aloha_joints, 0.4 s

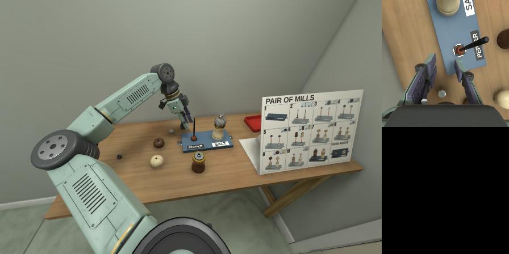R joints -50 98 74 97 62 92 -125, 710 -72 947, -10 -35 -93, -96 28 -1, 37. Torso joints 602. Base. Head -9 41. Camera 239 -13 1340, 74 -12 -66, -16 -99 0
[-0.880, 1.715, 1.299, 1.690, 1.085, 1.608, -2.184, 0.31, 0.602, 0.000, 0.000, 0.000, -0.160, 0.721]

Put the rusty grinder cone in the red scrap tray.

[-0.862, 1.663, 1.290, 1.777, 1.077, 1.669, -2.023, 0.31, 0.602, 0.000, 0.000, 0.000, -0.159, 0.720]
